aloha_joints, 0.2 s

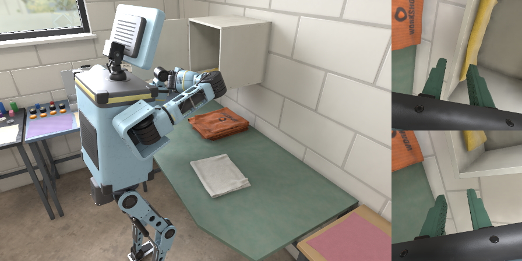R joints 118 7 -103 108 -141 96 20, 512 20 401, 93 -9 -37, 36 -4 93, 30. L joints 43 -3 -9 129 -2 -94 -87, 529 180 402, 93 -10 -36, 36 -5 93, 31. Torso joints 512. Base. Camera -333 -1023 950, 51 68 -52, 80 -60 -1
[0.742, -0.057, -0.155, 2.245, -0.039, -1.637, -1.526, 0.28, 2.051, 0.115, -1.805, 1.886, -2.461, 1.671, 0.345, 0.27, 0.512, 0.000, 0.000, 0.000]

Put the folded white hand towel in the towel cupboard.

[0.741, -0.056, -0.154, 2.248, -0.039, -1.638, -1.527, 0.28, 2.052, 0.113, -1.804, 1.886, -2.460, 1.673, 0.345, 0.27, 0.512, -0.009, -0.031, 0.012]
